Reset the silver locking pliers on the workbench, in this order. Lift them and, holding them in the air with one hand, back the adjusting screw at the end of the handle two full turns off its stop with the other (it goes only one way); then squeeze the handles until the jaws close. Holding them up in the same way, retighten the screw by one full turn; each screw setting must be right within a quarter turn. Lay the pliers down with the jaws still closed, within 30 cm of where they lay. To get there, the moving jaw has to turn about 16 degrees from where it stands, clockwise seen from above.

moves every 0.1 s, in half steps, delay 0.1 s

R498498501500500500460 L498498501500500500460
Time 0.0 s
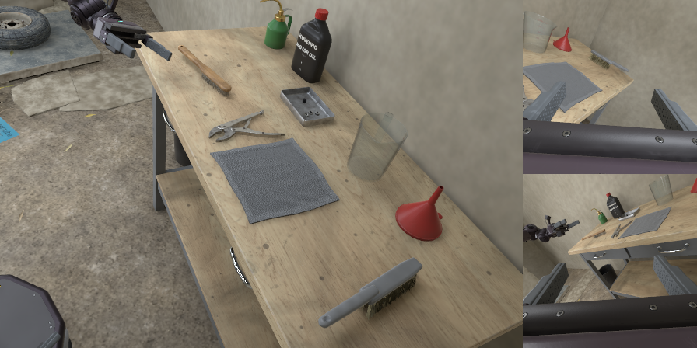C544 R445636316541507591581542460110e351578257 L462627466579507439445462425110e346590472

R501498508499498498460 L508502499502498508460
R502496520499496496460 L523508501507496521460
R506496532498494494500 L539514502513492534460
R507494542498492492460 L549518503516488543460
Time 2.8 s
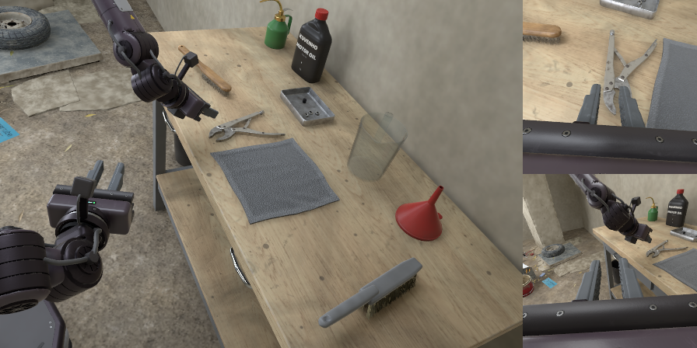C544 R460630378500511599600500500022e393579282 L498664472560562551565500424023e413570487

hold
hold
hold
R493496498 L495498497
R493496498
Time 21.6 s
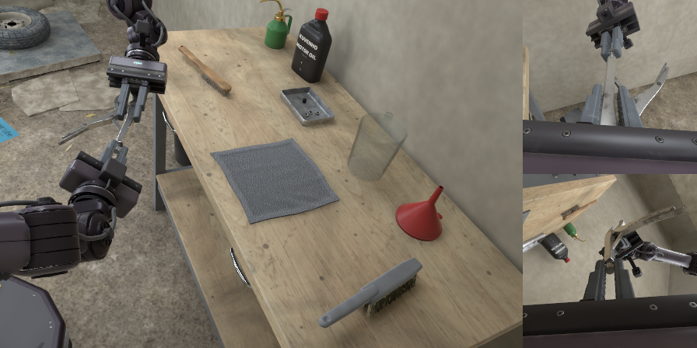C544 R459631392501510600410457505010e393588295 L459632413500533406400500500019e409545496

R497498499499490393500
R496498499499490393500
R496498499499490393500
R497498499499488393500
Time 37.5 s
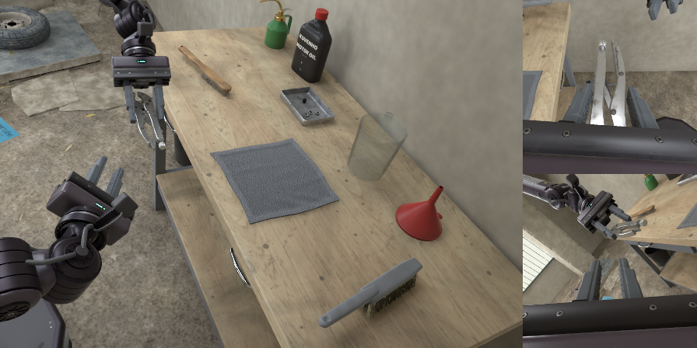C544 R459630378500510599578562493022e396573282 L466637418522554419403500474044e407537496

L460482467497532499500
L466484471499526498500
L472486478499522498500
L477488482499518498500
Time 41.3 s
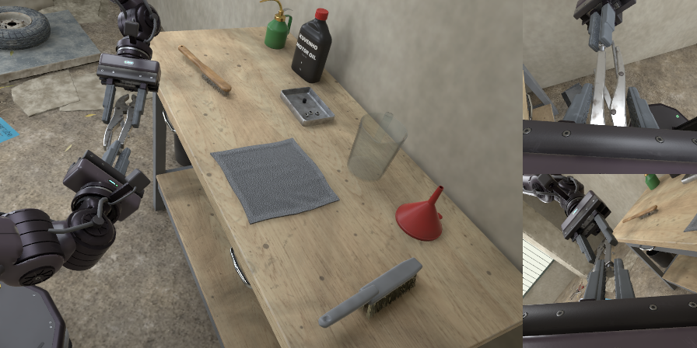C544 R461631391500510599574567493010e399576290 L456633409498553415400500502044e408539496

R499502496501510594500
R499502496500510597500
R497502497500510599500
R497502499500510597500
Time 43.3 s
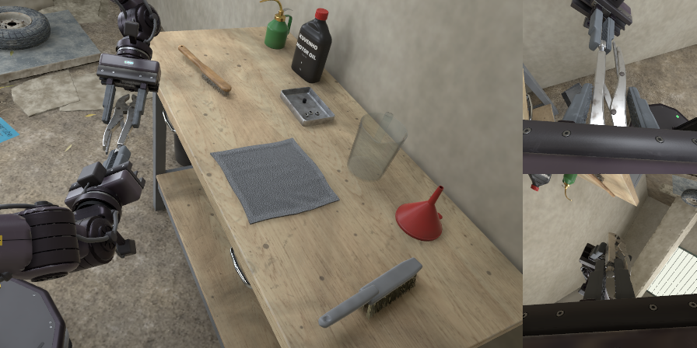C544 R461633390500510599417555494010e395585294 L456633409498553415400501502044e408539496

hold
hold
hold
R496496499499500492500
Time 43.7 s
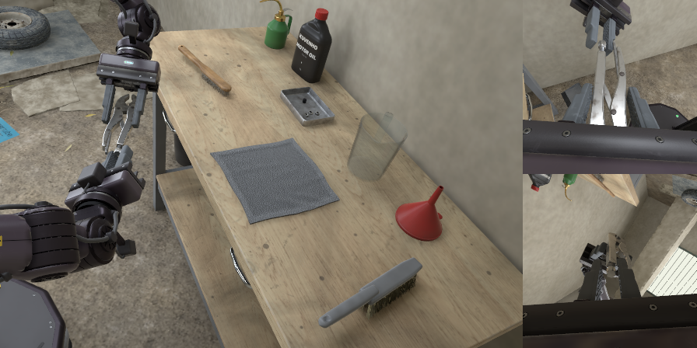C544 R461633390500510599417555494019e395585294 L456633409498553415400500503044e408539496

R497496499500496454500
R499494498500490416500
R500494500501488399500
R498494501500490395500
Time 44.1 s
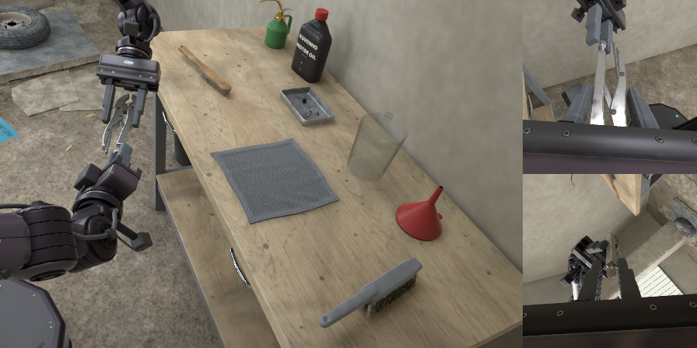C544 R461632390500510599448585491019e395584292 L456633409498553415400501503044e408539496

R496494499500490395500
R495492497500490395500
R496492499500490395500
R496492499502488394500
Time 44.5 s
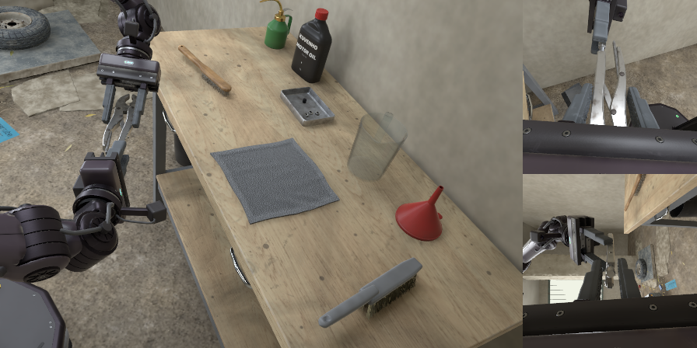C544 R461631390500511599526596490019e397580290 L456633409498553415400501503044e408539496

R494494500500488397500
R494496500500490403500
R494496500501494439500
R495498497
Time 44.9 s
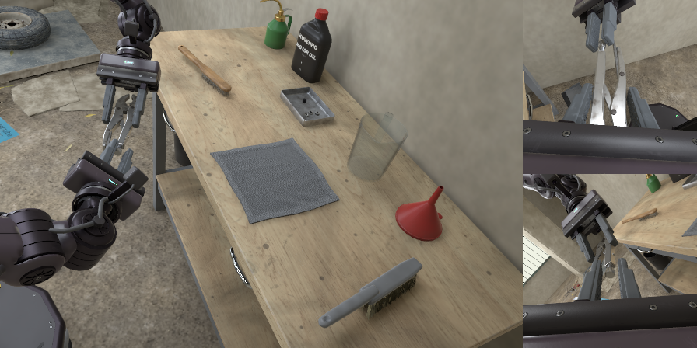C544 R461631391500510599584554494019e400576290 L456633409498553415400501503044e408539496

hold
R497498497500500500500
hold
R496498499500500500481
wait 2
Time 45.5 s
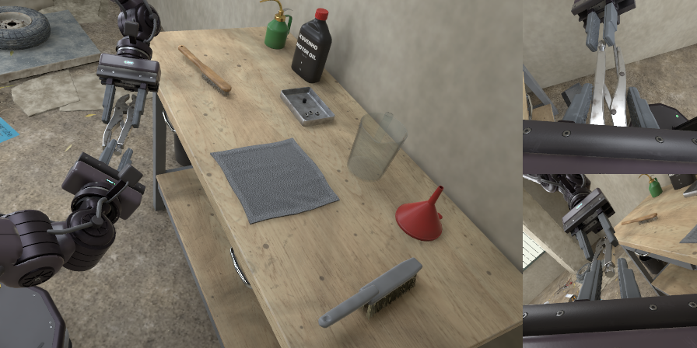C544 R461631391500510599586551495019e400575290 L456633409498553415400501503044e408539496

hold
hold
hold
R497498499500502506500
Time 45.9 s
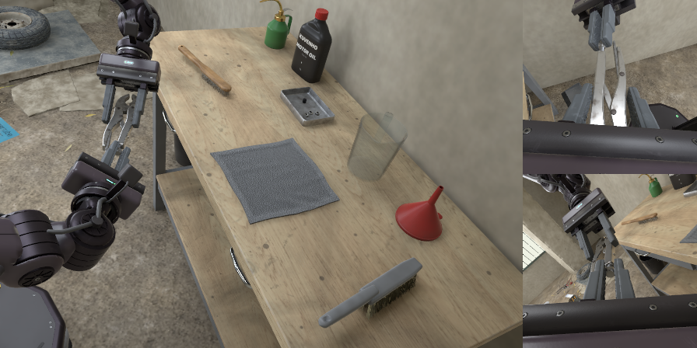C544 R461631391500510599586551495010e400575290 L456633409498553415400501503044e408539496

R499498498500504540500
R499500498501508575500
R499502498500510590500
R499502498500510592500
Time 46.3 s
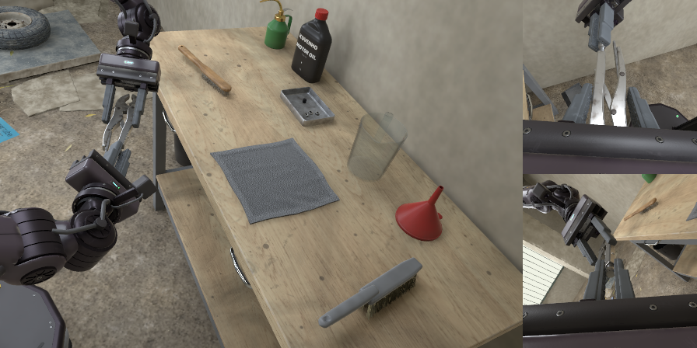C544 R461631390500510599560580492010e399577290 L456633409498553415400500502045e408539496

R497502499500510592500
R497502499501510594500
R496502499501510594500
R495502497500510592500 L497496499500500500504
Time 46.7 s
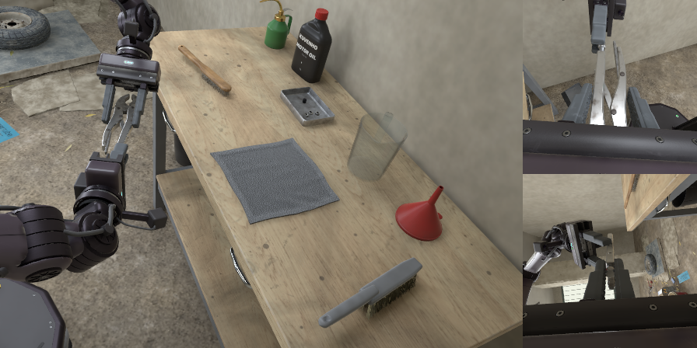C544 R461632390500510599492599490010e397581291 L456633409498553416400501502045e408539496

R495500497500510592500
R493500498500510592500
R493500498501510594500
R494500500502508585500
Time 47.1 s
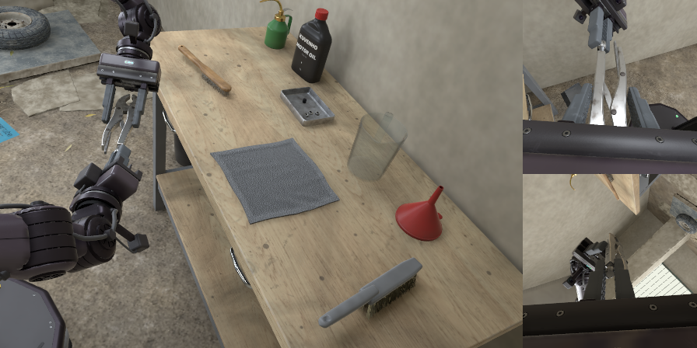C544 R461633390501511599428569493010e395584292 L456633409498553415400500503045e408539496

R494498500502504552500
R496498499502502518500
hold
hold
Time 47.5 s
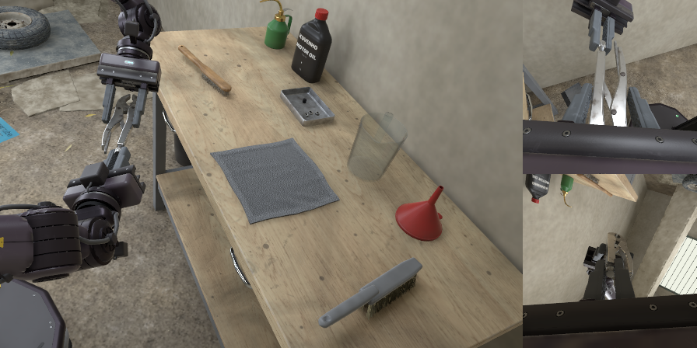C544 R461633390500510599409542496010e394586294 L456633409498554416400500503045e408539496

R496496499499500498510 L496496499
R496496499499500498509
hold
hold
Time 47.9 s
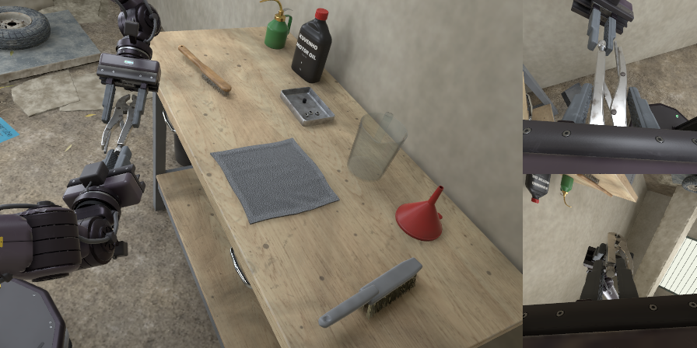C544 R461633390500510599410542496020e394586294 L456633409498553415400500502045e408539496

R497498497500500494500
R497498499501496458500
R499496498501492420500
R499494498500490401500
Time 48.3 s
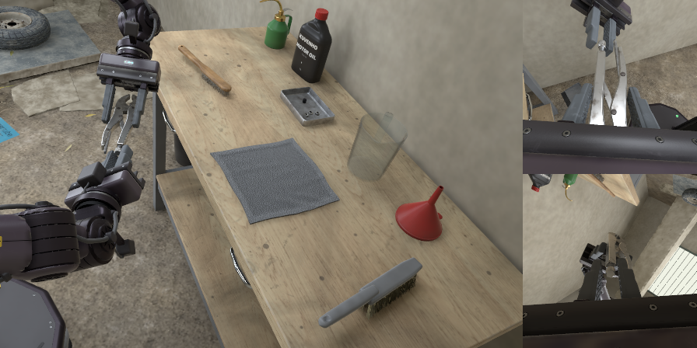C544 R461633390500510600421561494019e394586294 L456633409498553416400500502045e408539496

R499494498499490399500
R497494499500490401500
R497492499499490399500
R496492499499490399500
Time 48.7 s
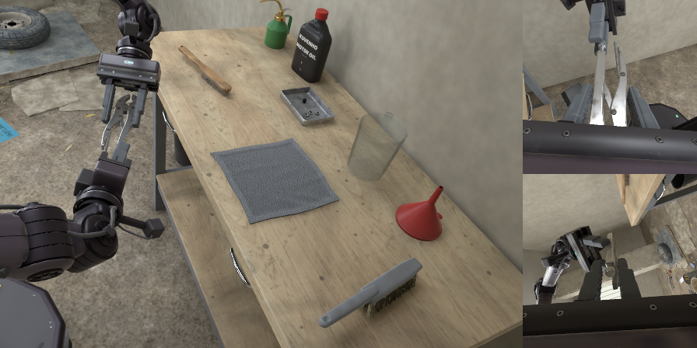C544 R461632390500510599486598490019e396582291 L456633409498553416400500502045e408539496

R496494499502490401500
R496494499502490401500
R494494500500490401500
R494494500499490399500
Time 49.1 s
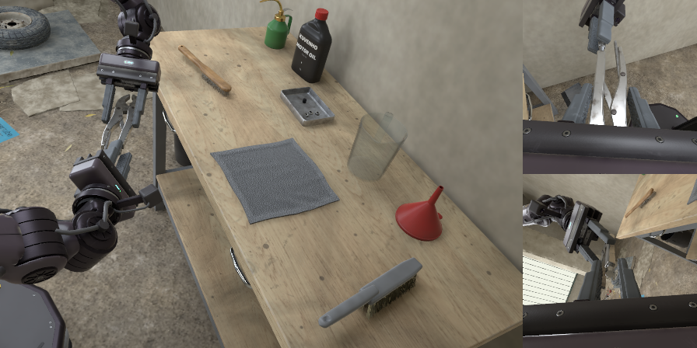C544 R461631390500510599559580492019e398578290 L456633409498553416400500502045e408539496

R493496498500490408500
R493496498501494443500
R496498499502498480500
hold
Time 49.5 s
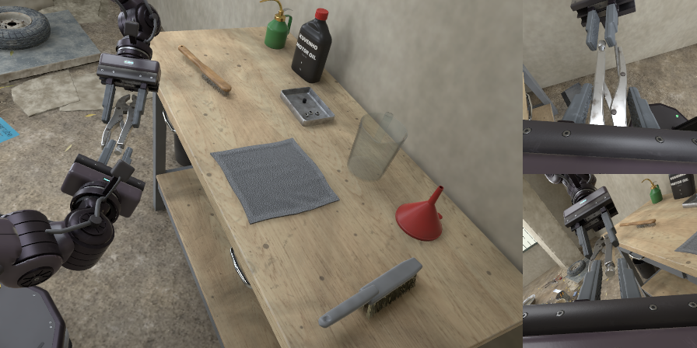C544 R461631390500510599592538496019e400575290 L456633409498553416400500502045e408539496

R496498499500500500500
hold
hold
R497498497500500500481
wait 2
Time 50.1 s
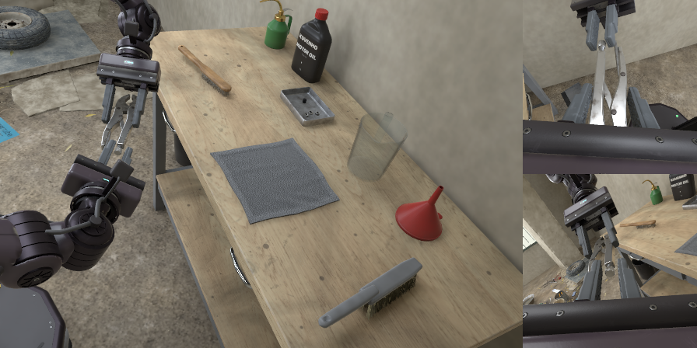C544 R461631390500510599592538496019e400575290 L456633409498553416400500502045e408539496

hold
hold
hold
R497498499500500506500
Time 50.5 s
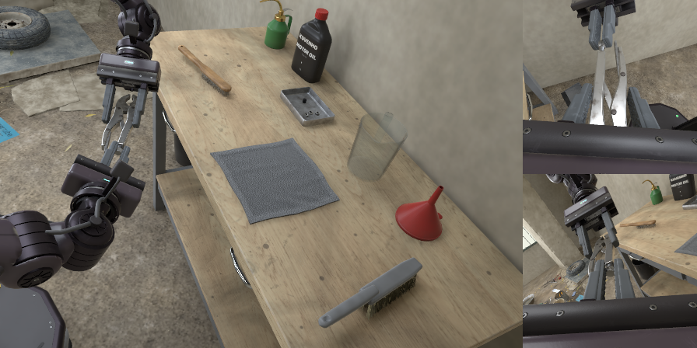C544 R461631390500510599592538496010e400575290 L456633409498554416400500502045e408539496

R497498499500504544500
R499500498499510582500
R499502498500510599500
R499502498501510602500
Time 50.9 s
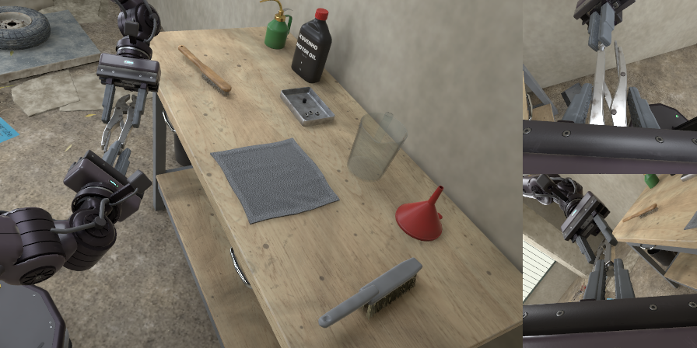C544 R461631390500511599568573492010e399576289 L456633409498553415400500502045e408539496

R499502498501512602500
R497502499499512601500
R496502499501510601500
R496502499501510601500
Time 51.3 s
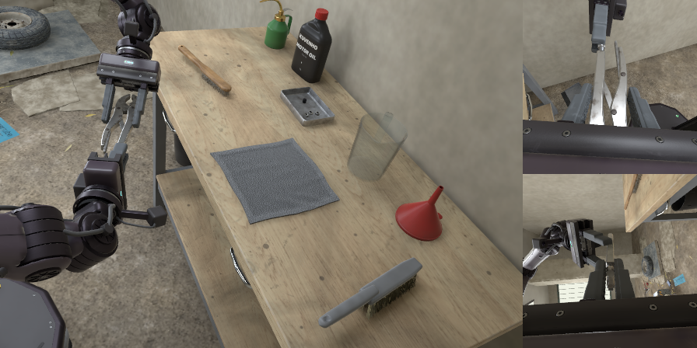C544 R461632390500511599496599490010e397581290 L456633409498553416400500502046e408539496

R496502499501510602500 L497496499499500498504
R493502498500510603500
R491502499500510603500e498510513
R491500499501510594500
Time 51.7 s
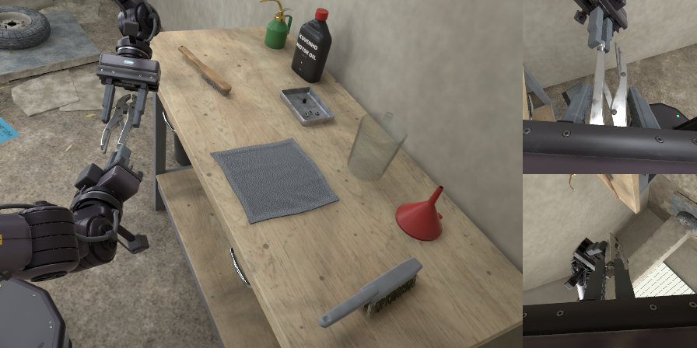C544 R461633390500510599426567493010e395585293 L456633409498553416400501503046e408539496

R494498500501506556500
R496498499500502519500
hold
hold
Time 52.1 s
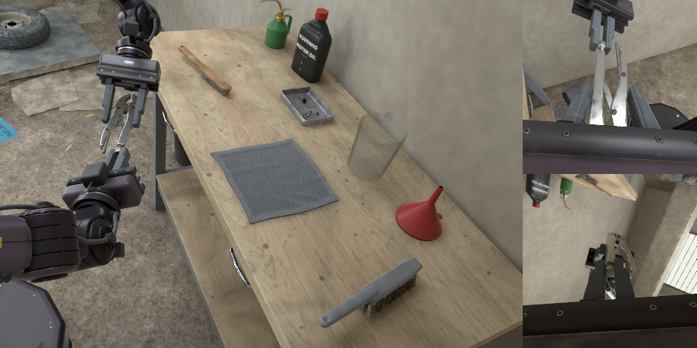C544 R461633390500510599407537496010e394586294 L456633409498553415400501503046e408539496

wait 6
R496498499500500500510
R496498499500500500507
hold
hold
hold
R496498499 L496498499
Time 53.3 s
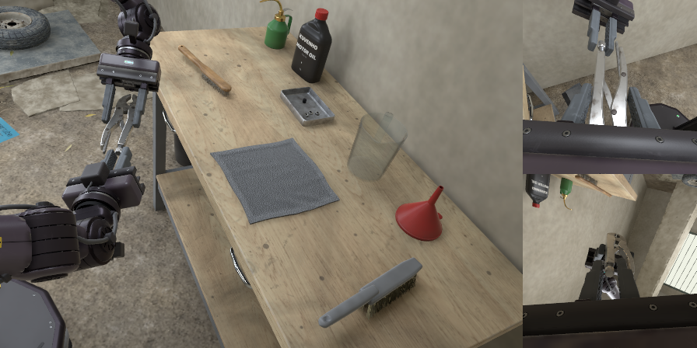C544 R461633390500510599407537496017e394586294 L456633409498553415400501502046e408539496

R496496487
R497494465
R497492446 L501498508500496500500
R496492434 L511502522500488500500
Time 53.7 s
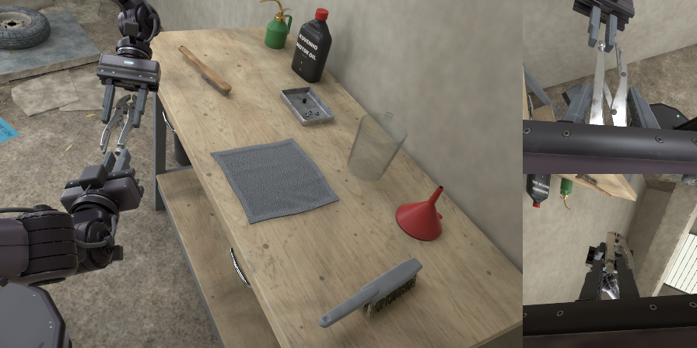C544 R461633387500511599407537496017e393586292 L456633409498553415400501502046e408539496

R495492432 L523508539501478502500
R496490436 L532512555501470502500
R497492444 L542516566501460502500
R495494453 L551520574501452502500
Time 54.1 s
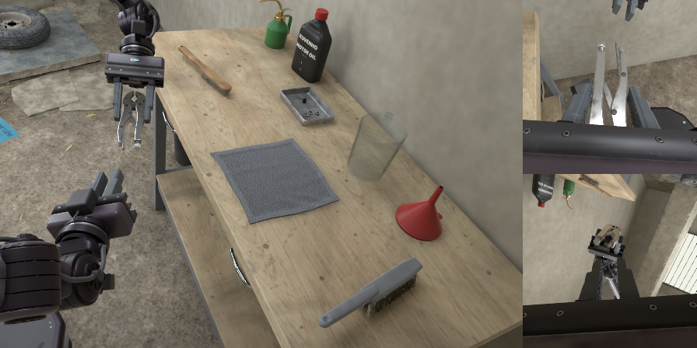C544 R460631373501511599407537497017e391583284 L462636417511554416401500487046e407536496

R496494461 L556522576501448502500
R496494468 L559522571501448502500
R496496476 L559522565501448502500
L558520563503446503500
